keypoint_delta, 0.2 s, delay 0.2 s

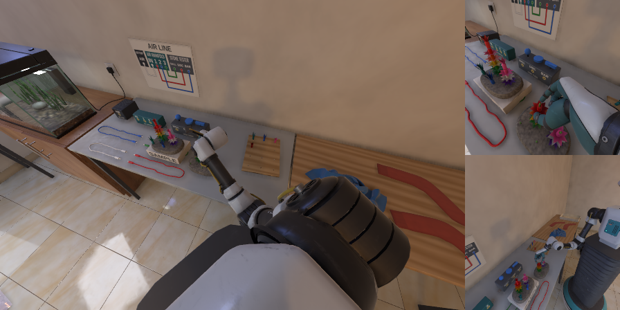R -170 572 514, -51 86 0, -1 0 100, 14, tips 15 26 124, 15 68 125, 6 43 72, -10 40 63, -22 40 56. Base. Head -40 51. Camera 705, 0 78 63, 100 0 0

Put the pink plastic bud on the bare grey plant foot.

R530487505499501495503501518t500492500i500508500m500500502r500500503l500500502 B500500500
